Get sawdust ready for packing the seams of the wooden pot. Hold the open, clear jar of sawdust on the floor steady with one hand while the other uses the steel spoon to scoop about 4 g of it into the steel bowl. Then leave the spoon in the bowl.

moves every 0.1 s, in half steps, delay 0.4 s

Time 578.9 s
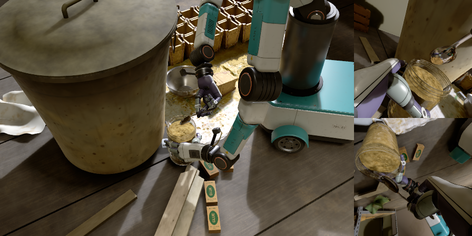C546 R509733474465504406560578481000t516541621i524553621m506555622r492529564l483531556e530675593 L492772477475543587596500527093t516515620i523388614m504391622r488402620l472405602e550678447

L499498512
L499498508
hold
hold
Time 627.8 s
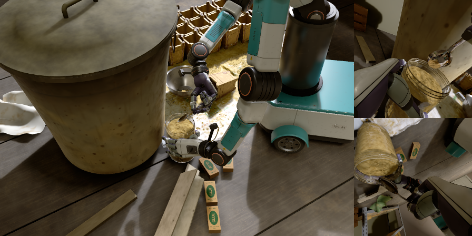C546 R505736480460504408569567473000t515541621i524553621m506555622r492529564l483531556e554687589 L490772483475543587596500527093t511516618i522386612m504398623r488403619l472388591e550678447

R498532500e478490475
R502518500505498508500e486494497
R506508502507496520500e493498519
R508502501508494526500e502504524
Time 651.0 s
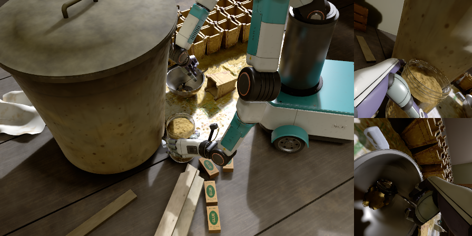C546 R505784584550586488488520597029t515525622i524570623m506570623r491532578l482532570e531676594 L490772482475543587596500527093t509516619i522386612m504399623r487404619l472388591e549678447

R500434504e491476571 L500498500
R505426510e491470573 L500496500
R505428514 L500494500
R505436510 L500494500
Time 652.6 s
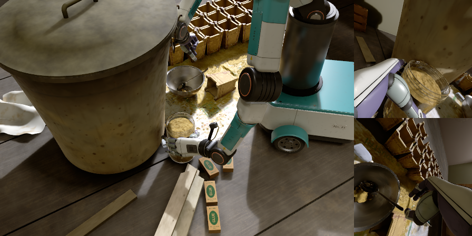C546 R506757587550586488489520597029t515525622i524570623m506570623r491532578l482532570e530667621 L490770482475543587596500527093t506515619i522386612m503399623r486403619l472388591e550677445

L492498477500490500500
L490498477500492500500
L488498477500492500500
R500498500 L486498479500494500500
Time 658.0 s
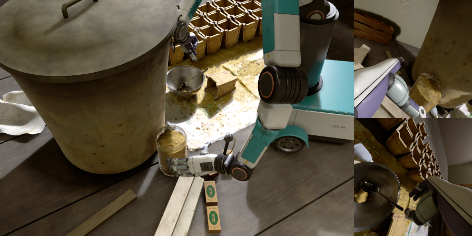C546 R506757587550586488489520597029t515525622i524570623m506570623r491532578l482532570e530667621 L497754448461543581590500544093t515532609i521375604m504374609r487374605l470380582e559660425

Ri500501500
Rt514504501i501511501m500505502r500500501
Rt539524494i502536495m500523503r499507516l500501505
Rt549544479i502554483m500553495r495546539l491520526
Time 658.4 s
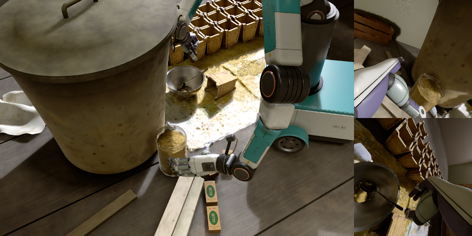C546 R506757587550586488489520597029t515525622i524570623m506570623r491532578l482532570e530667622 L498753448461543582590500543093t515532609i521375604m504374609r487374605l470380582e560659425

Rt535558463i501552473m498562482r493584529l482557530
Rt502558457m498551474r494593499l477575510
Rt489538470m498527480l486564486
Rt487518486i500504495m499513488l496535480
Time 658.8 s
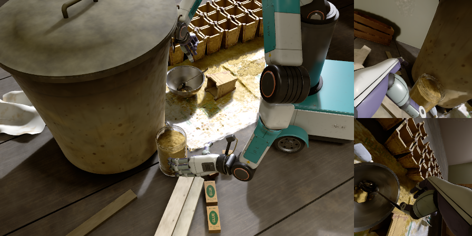C546 R506757587550586488489520597037t543538621i526595621m506585626r490536590l482533574e530667621 L498753447461543582590500543093t515532609i521375604m504374609r487374605l470380582e560659425

Rt494506496i500503497m500505494r499509491
Rt498499503i501503496r499507493l501504496
Rt500496505m500501499
Rt501498501
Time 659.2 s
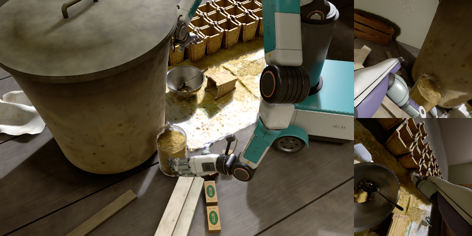C546 R506757587550586488489520597025t560601575i526636597m504646601r483633602l459612589e530667621 L498753447461543582590500543093t515532609i521375604m504374609r487374605l470380582e560659425

Rt511496498
Ri500500499
Rt511496498
Rt510495498
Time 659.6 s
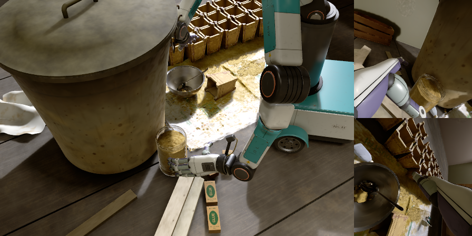C546 R506757587550586488489520597029t557601578i527640593m504650597r482641593l460619582e530667621 L498753447461543582590500543093t515532609i521375604m504374609r487374605l470380582e560659425

Rt510494499
Rt509494499 L500498500
Rt509493499
Rt509492500
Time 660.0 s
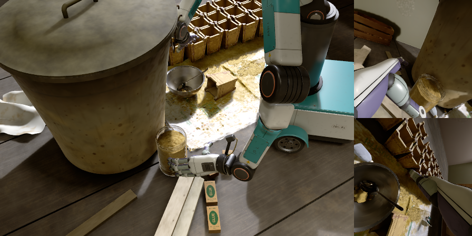C546 R506757587550586488489520597033t569597575i527640592m504650597r482641593l460619582e530667621 L498753447461543582590500543093t515532609i521375604m504374609r487374605l470380582e560659425

Rt507490504
Rt506489506
Rt506489506
Rt505488506
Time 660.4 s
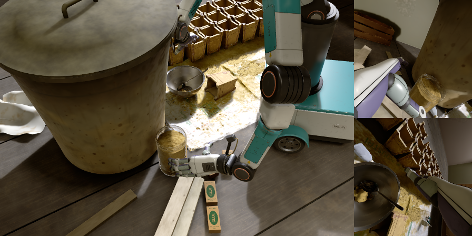C546 R506757587550586488488520597040t581590573i527640592m504650597r482641593l460619582e530667621 L499753447461543582590500544093t515532609i521375604m504374609r487374605l470380582e560659424

R502500502500496502500t505488505
R502502500498490506500t505489504 L500500500
R504504502495482508500t503489505
R508506503493476513500t503488504
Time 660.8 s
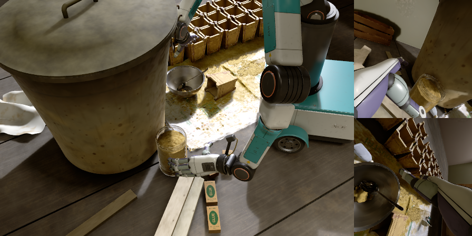C546 R506757587550586488489520597054t589576580i527640592m504650597r482641593l460619582e530667621 L498753447461543582590500543093t515532609i521375604m504374609r487374605l470380582e560659425

R508506503491472515500t504489502e510490529 L500498500
R510506503491470515500t503488502e510488529
R508506503491470517500t503488502e514490529 L500498500
R508506503491470517500t503488502e516492529
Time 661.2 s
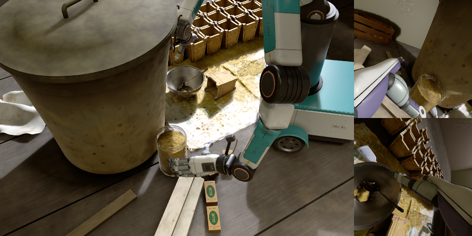C546 R506758587548587490480522596066t594564585i527640592m504650597r482641593l460619582e531666623 L498753447461543582590500543093t515532609i521375604m504374609r487374605l470380582e560659425

R508508503491470515500t503488501e516492529
R508508503491470515500t502488501e516492527
R510506503491470517500t502488500e518492529
R510506503489470517500t502489499e520490529
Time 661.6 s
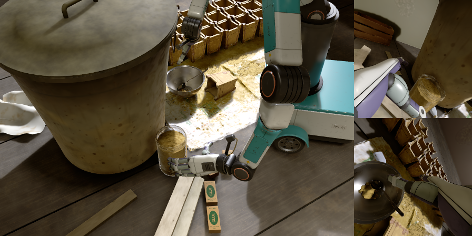C546 R509760588538593494454524586083t598547589i527640592m504650597r482641593l460619582e534664630 L498753448461542582590500543093t515532609i521375604m504374609r487374605l470380582e560659425

R512508505489470517500t502489499e520490527
R513508507491470517500t502489498
R510508505491470515500t502489498 L500500500
R508508505491472515500t501489498
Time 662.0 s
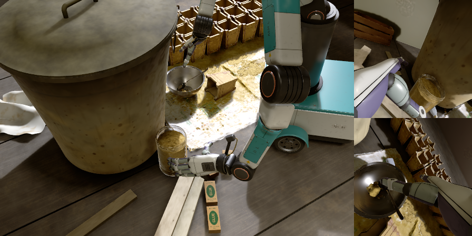C546 R510762589528596496433522570093t601533590i527640592m504650597r482641593l460619582e537663636 L498753447461543582590500543093t515532609i521375604m504374609r487374605l470380582e560659424

R508508505491470515500t501489498
R506506506491468515500t501489497
R500504506495468510500t500489497e507486518
R495504510498466504500t500489497
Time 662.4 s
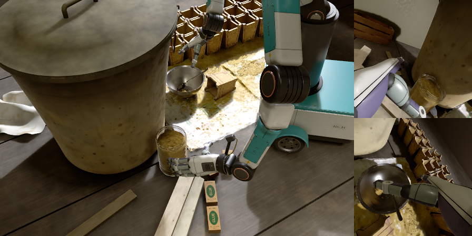C546 R512764590517598494416518551093t603519588i527640592m504650597r482641593l460619582e542661641 L498753447461543582590500543093t515532609i521375604m504374609r487374605l470380582e560659425

R483500511502466500500t500489497
R477498514506468496500t499492498
R471496514509468491500t499494499
R467494512513470487500t499495499
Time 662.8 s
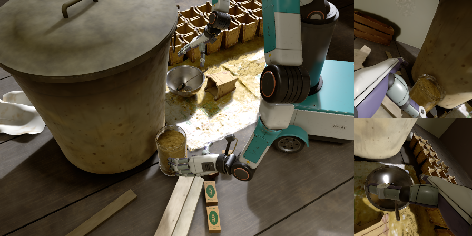C546 R512765591510599493405512528093t604506585i527640592m504650597r482641593l460619582e545659646 L498753447461543582590500543093t515532609i521375604m504374609r487374605l470380582e560659425

R465492511515470487500t499495499e463478493
R465492511515470487500t499495499e471484492
R465492512515472485500t499495499e471484490
R465492514515472485500t499495499e469482488
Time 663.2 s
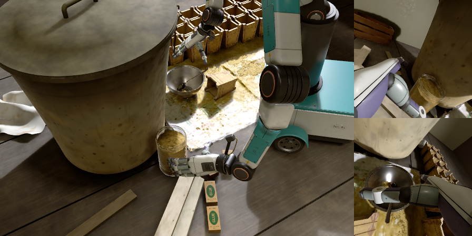C546 R508765594515599499401515506093t603496582i527640592m504650597r482641593l460619582e541654647 L498753448461543582590500543093t515532609i521375604m504374609r487374605l470380582e560659425

R467492514513472485500t499494499e469484486 L500500500
R465494514515470487500t501495496e467486482 L502500500
R465494512515470487500t501496495e468488478
R467494512515470485500t501498497e470490478
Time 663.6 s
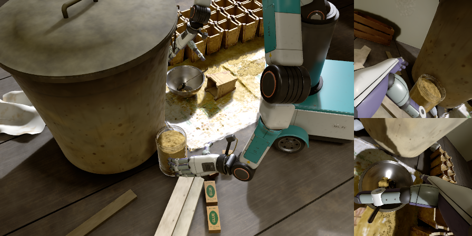C546 R499763597525595517405527484093t602489581i527640592m504650597r482641593l460619582e533650645 L498753447461543582590500543093t515532609i521375604m504374609r487374605l470380582e560659424

R467492512515470487500e472492478
R467494508515470487500t500498499e474496476 L502500498
R465492511515470487500e478500473
R467494512515470485500e482502473 L500498500
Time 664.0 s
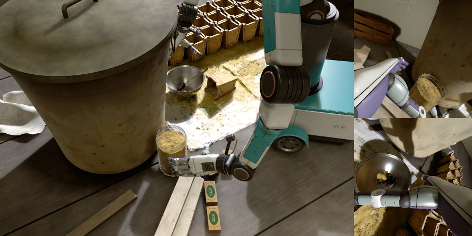C546 R492762601529590533414540468093t603485578i527640592m504650597r482641593l461619582e526647641 L498753447461543582590500543093t515532609i521375604m504374609r487374605l470380582e560659425

R471504512513472485500t500498498e482508467
R473520510511474487500
R478534506509482491500t499497499
R486544503506490496500t499498499
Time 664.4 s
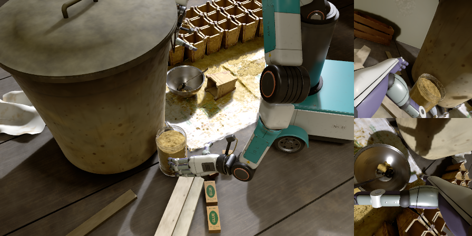C546 R485760605529582550428553455093t603486578i527640592m504650597r482641593l461619582e521646636 L498753447461543582590500543093t515532609i521375604m504374609r487374605l470380582e560659425

R494550502t500498499
R498552500
R498546500500500500500
R500536502t500498499
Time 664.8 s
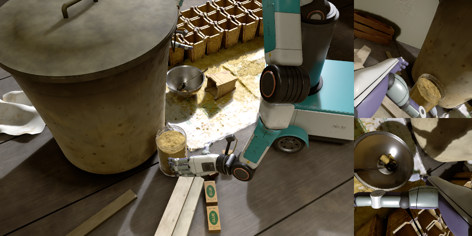C546 R479766607527575560441563449093t603484577i527640592m504650597r482641593l461619582e517649627 L498753447461543582590500543093t515532609i521375604m504374609r487374605l470380582e560659425

R500522500t499498499
R500510500
hold
Rt500498499
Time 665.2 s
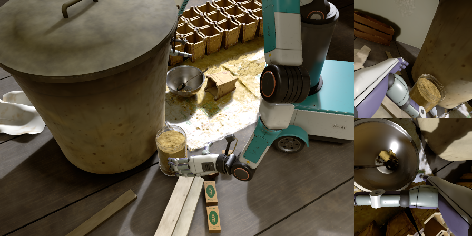C546 R479776607527574561442563449093t603485577i527640592m504650597r482641593l461619582e519658618 L498753447461543582590500543093t515532609i521375604m504374609r487374605l470380582e560659425

Rt501498498
R500502498t500499499
R502510496t500499500
R504514494
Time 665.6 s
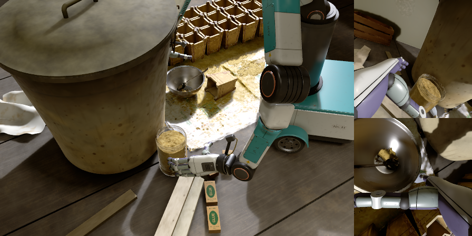C546 R479778607527575561442563449093t603483576i527640592m504650597r482641593l461619582e520661614 L498753447461543582590500543093t515532609i521375604m504374609r487374605l470380582e560659425

R502514496t499498500
R500512498t500497499
R502512498
R502508498
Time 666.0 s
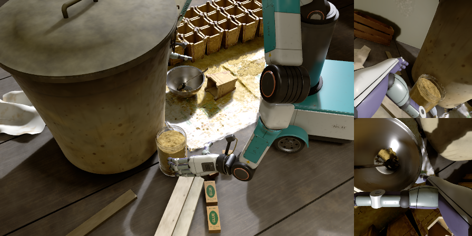C546 R479780607527575561442563449093t603486578i527640592m504650597r482641593l461619582e520662613 L498753447461543582590500543093t515532609i521375604m504374609r487374605l470380582e560659425

R500506500t500498498
R500504502t500497498
Rt500497499
Rt499497499
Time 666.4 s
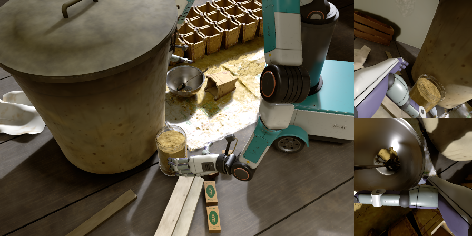C546 R479783606527574561442563449093t603489580i527640592m504650597r482641593l461619582e521665610 L498753447461543582590500543093t515532609i521375604m504374609r487374605l470380582e560659425

R502500500t500497499
R502500502t500497499
Rt500498498 L500500500
Rt500498499
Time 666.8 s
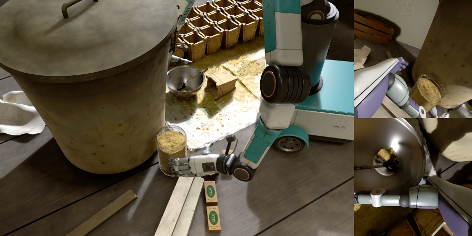C546 R479784606526575561442563448093t604490580i527640592m504650596r482641593l461619582e522665608 L499753447461543582590500544093t515532609i521375604m504374609r487374605l470380582e560659425

R502500502t500497499 L500498500
Rt500497499 L500498500
R502500498500502498500t500497499
R499500488t500497499
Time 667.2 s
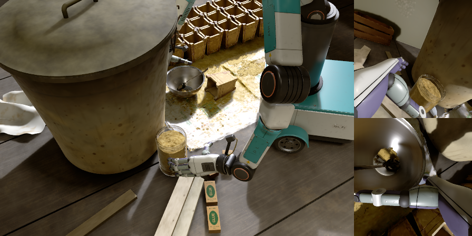C546 R479784606527575560442562448093t604488579i527640592m504651596r482641593l461619582e522665609 L498753447461543582590500543093t515532609i521375604m504374609r487374605l470380582e560659425

R497500482t500497499
R497500480500502498500t500497498
R497500480t500497498
R497502480498500500500t500497498
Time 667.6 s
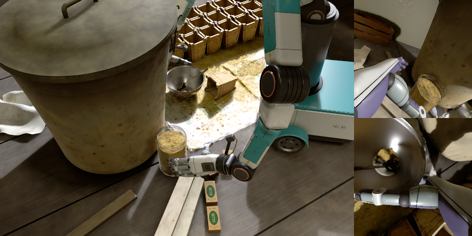C546 R479784605527575560441562448093t604492581i527640592m504651596r482641593l461619582e522666609 L498753447461543582590500543093t515532609i521375604m504374609r487374605l470380582e560659425

R497502480t500497499
R496502478500502498500t500497499
R496502476t500497499
R496502478t500497499
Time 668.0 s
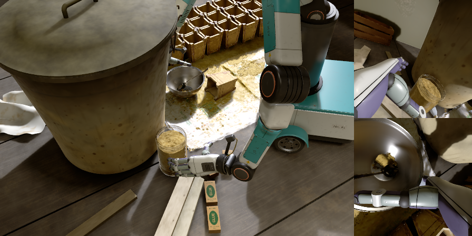C546 R478784602528576559441562448093t604488579i527640592m503648600r482641593l461619582e522666606 L498753447461543582590500543093t515532609i521375604m504374609r487374605l470380582e560659425

R495498482500500498500t500497499
R497498482498502500500
R497498488t500497498
Rt500497498
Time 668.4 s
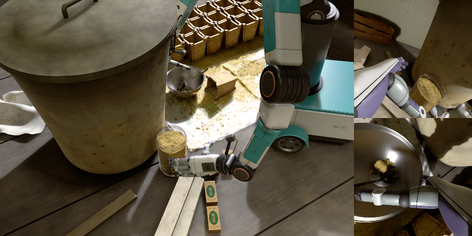C546 R477785597528576558440561448093t604492581i527640592m504650598r482641593l461619582e522667602 L498753447461543582590500543093t515532609i521375604m504374609r487374605l470380582e560659425

Rt500496498
Rt500496498
Rt500497499
Rt500497499
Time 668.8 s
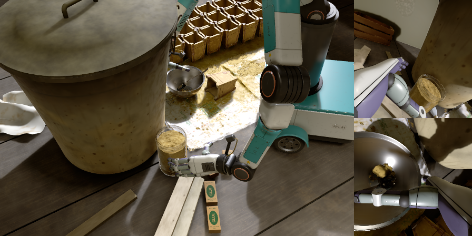C546 R476784594529577557440561448093t604489579i527640592m504650597r482641593l461619582e522668598 L498753447461543582590500543093t515532609i521375604m504374609r487374605l470380582e560659425

Rt500497499
Rt500497499
Rt500497499
Rt500497498
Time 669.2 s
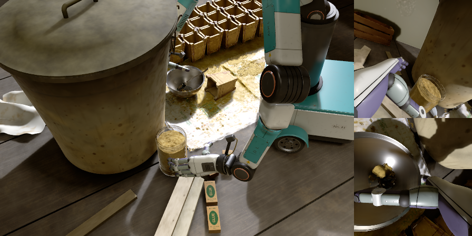C546 R476784594529577557440561448093t604491581i527640592m504650597r482641593l461619582e522668598 L498753447461543582590500543093t515532609i521375604m504374609r487374605l470380582e560659425

Rt500497498
Rt500497499
Rt500497499
hold
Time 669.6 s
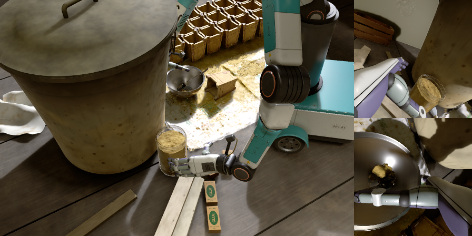C546 R476784594529577557440561448093t604490580i527640592m504650597r482641593l461619582e522668598 L498753447461543582590500543093t515532609i521375604m504374609r487374605l470380582e560659425

R502500502t500497499
hold
Rt500497499
Rt500497498
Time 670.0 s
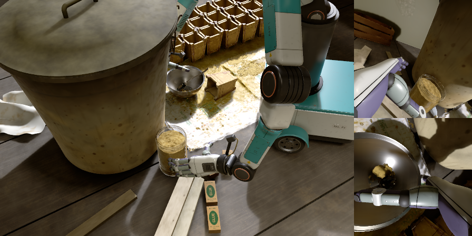C546 R476784594529577557440561448093t604491581i527640592m504650597r482641593l461619582e522668598 L499753447461543581590500544093t515532609i521375604m504374609r487374605l470380582e560659425

hold
hold
Rt500497499
Rt500497499
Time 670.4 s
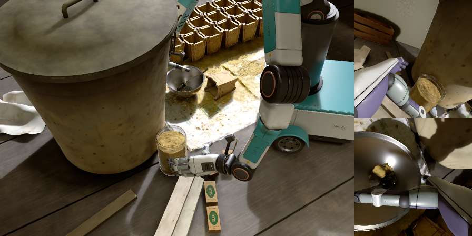C546 R477785594529577557440561448093t603490581i527640592m504650597r482641593l461619582e522668599 L498753447461542582590500543093t515532609i521375604m504374609r487374605l470380582e560659425

Rt500497499
Rt500497499
R500498498t500497499
hold
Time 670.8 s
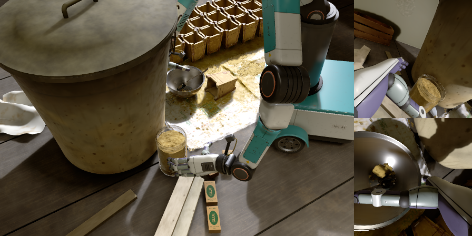C546 R476785594529577557440561448093t604490580i527640592m504650597r482641593l461619582e522668599 L498753448461543582590500543093t515532609i521375604m504374609r487374605l470380582e560659425

R500500498t500497498
Rt500497498
Rt500496498
R498498500t500496498
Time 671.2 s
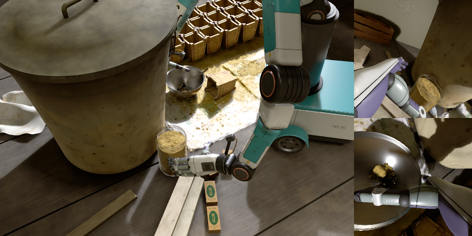C546 R477784594529577557440561448093t604490580i527640592m504650597r482641593l461619582e522668599 L498753448461543582590500543093t515532609i521375604m504374609r487374605l470380582e560659425

Rt500497499
Rt500497499
R502500502t500497499
Rt500497499
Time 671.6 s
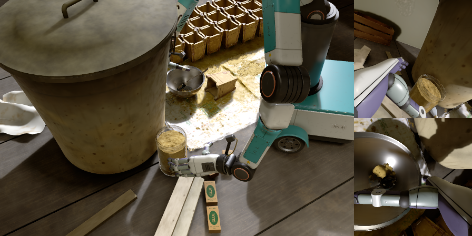C546 R477785594529577557440561448093t604489579i527640592m504650597r482641593l461619582e522668598 L498753447461543582590500543093t515532609i521375604m504374609r487374605l470380582e560659425

Rt500497499
R500498500t500497499
Rt500497499
Rt500497498
